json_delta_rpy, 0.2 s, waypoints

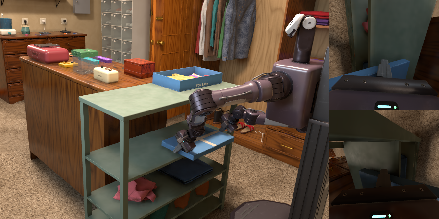R 510 -125 609, 58 -3 -81, -81 0 -58, 0. L 512 279 609, 59 3 -81, 81 -1 59, 0. Base. Camera -475 1421 1362, 65 -68 -33, -71 -70 5

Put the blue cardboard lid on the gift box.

{"right": {"position": {"x": -9.3, "y": 6.6, "z": 4.8}, "rotation": {"roll": 0.5, "pitch": -0.1, "yaw": 0.2}}, "left": {"position": {"x": -8.8, "y": -9.3, "z": 4.2}, "rotation": {"roll": -0.8, "pitch": 0.0, "yaw": -0.3}}, "base": {"forward": 0.1, "left": -0.1, "turn_left": 0.0}}
